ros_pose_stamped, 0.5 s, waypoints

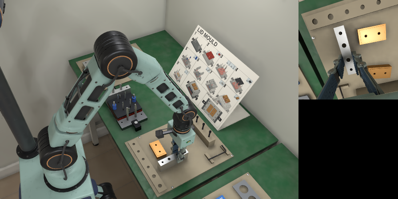R 446 2 45, 0 0 -100, -17 99 0, 23. Base. Camera 115 -566 1059, 23 64 -73, 94 -33 1
pose: {position: {x: 0.4464, y: 0.0018, z: 0.0450}, orientation: {x: -0.086, y: 0.996, z: 0.002, w: 0.000}}
gripper: {position: 0.0234}
base: {forward: 0.0000, left: 0.0000, turn_left: 0.000}

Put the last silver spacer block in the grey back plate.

pose: {position: {x: 0.4439, y: 0.0128, z: 0.1506}, orientation: {x: -0.086, y: 0.996, z: 0.002, w: 0.000}}
gripper: {position: 0.0095}
